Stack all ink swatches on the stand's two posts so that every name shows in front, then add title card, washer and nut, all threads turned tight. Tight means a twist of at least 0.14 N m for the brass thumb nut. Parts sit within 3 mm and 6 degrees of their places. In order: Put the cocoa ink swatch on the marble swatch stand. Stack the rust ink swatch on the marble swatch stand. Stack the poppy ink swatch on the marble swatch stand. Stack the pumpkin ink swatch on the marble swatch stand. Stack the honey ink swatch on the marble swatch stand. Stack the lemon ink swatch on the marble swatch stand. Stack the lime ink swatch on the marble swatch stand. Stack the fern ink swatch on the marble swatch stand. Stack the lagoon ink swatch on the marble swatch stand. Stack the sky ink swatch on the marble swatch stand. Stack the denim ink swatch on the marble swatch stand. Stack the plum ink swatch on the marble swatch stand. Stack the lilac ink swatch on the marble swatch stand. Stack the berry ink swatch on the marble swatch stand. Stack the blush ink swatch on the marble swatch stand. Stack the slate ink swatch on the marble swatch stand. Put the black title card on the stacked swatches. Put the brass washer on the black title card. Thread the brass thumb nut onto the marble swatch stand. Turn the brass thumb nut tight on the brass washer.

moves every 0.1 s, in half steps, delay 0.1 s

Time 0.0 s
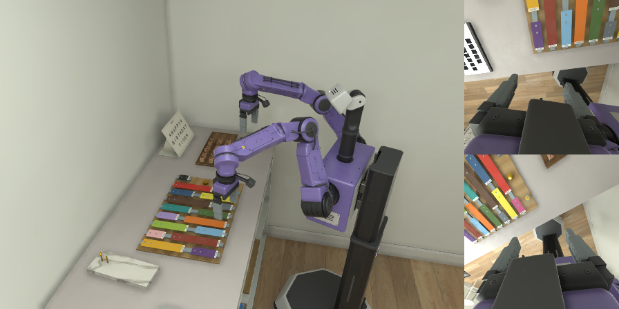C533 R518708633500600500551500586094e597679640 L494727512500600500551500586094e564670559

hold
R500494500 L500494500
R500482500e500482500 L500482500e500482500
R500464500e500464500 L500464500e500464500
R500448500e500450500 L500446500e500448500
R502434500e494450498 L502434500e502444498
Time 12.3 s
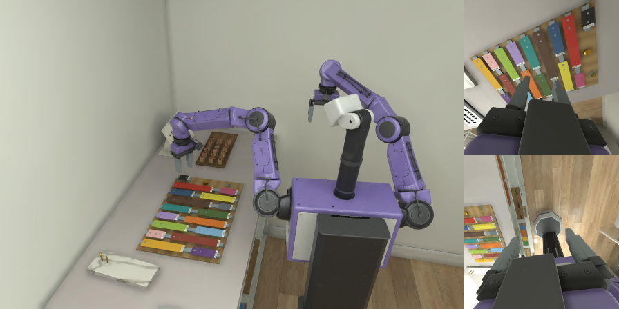C533 R593687608500600500600500491094e637659542 L448736588500600500569500573047e523663559

L455560520502452500500e455542528
L451568520502454502500
L449576523502454502500
L445592525500458502500
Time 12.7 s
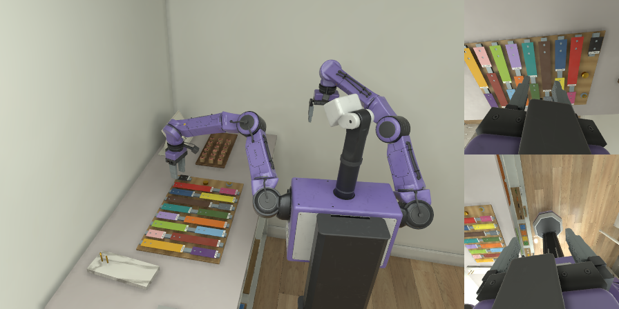C533 R593687607500600500600500491094e637659542 L441745591500600500545500589047e515670564

L443604525500464500500
L453606520500476500500e443574523
L467596514e459564518
L484570507e479546515
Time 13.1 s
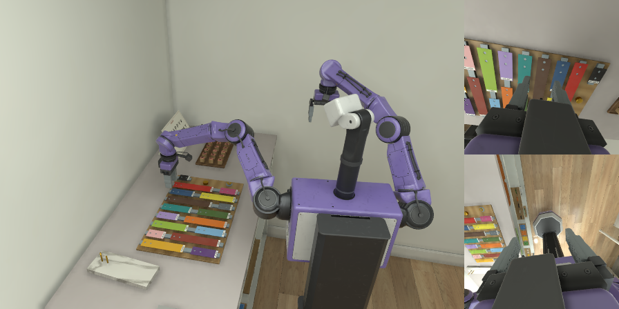C533 R593687608500600500600500491094e637659542 L431761595500600499523501597047e504681568

L496546504
hold
L502508500
hold
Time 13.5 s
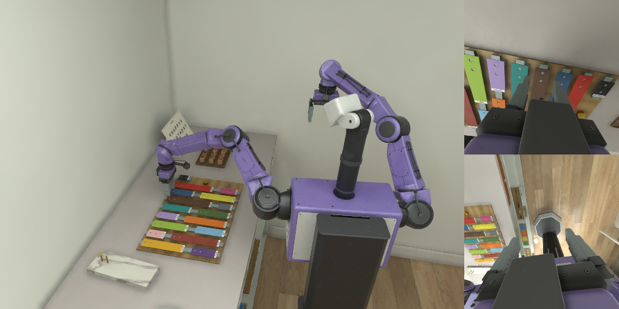C533 R593687608500600500600500491094e637659542 L428773597500600499520500598047e502688570

hold
hold
L502516500
L502532500
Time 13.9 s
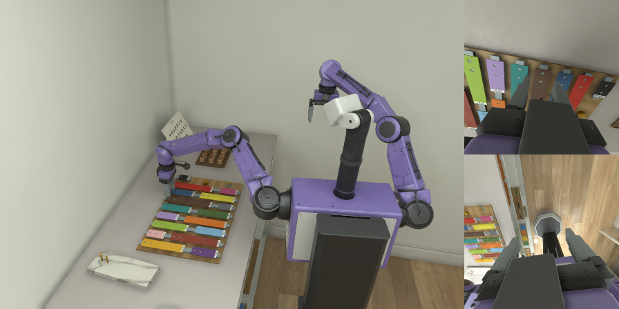C533 R593687608500600500600500491094e637659542 L428773597500600500520500598047e502688570

L502548500
L500552500
L500544502
L500532500
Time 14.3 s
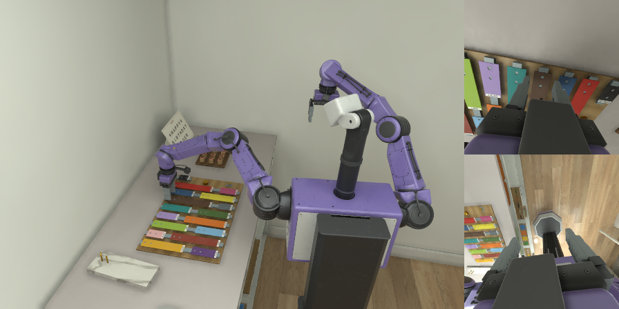C533 R593687608500600500600500491094e637659542 L428779597500600500520500598047e500691571

hold
L502506500
hold
L500500500500500500487
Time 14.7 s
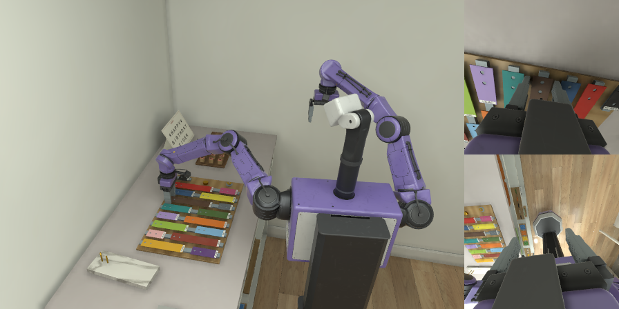C533 R593687608500600500600500491094e637659542 L428784597500600500520500598047e500693571

hold
hold
hold
L500496500500500500494
L500478498
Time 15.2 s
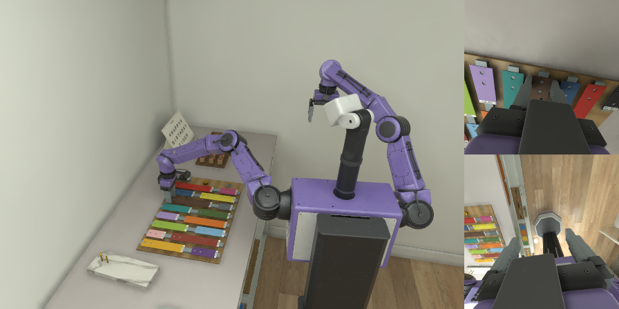C533 R593687608500600500600500491094e637659542 L428784597500600500520500598039e500693571

L498456494
L491430472500502500500e509460488
L481418447e505450480
L468430416500502500500e495452474
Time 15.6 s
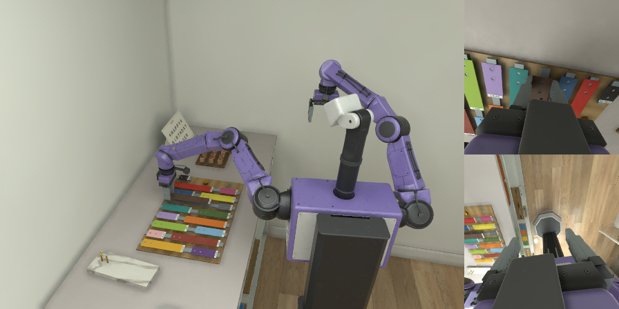C533 R593687608500600500600500491094e637659542 L427777595500600500520500598039e500689570

L459454392500502500500e481460471
L452480376500504500500e468474470
L450492372e460482468
L447498370500504500500e454490464
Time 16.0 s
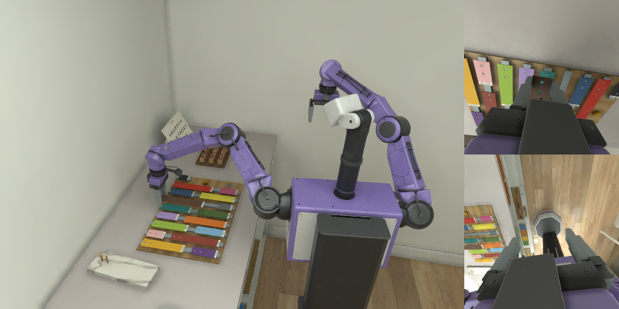C533 R593687607500600500600500491094e637659542 L421769577500600500522500598039e498682565

L449500370498504500500e450494462
L449500370498506500500e448498461
L449500370e446500457
L449500370500506500500e446504453
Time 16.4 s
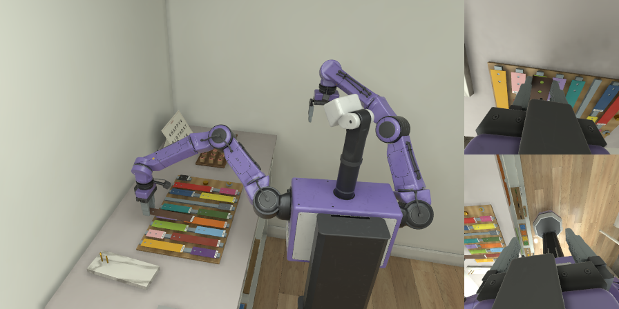C533 R593687608500600500600500491094e637659542 L413769558500600500524500597039e490681559

L449500370e443508449
L449500370500506500500e443512447
L450500372e443516443
L449500370500504502500e443520437
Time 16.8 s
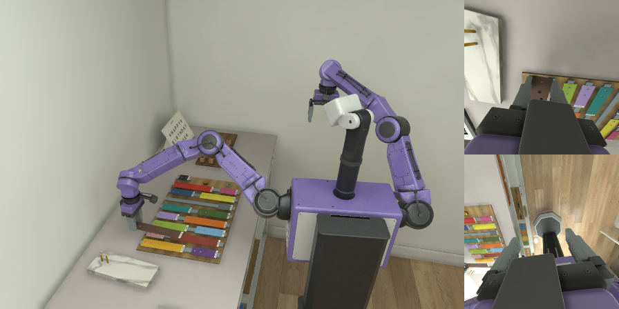C533 R593687608500600500600500491094e637659542 L404769536501600500527499596039e480682550

L449500370500504502500e445526435
L450500372
L452500376498504500500
L459504396
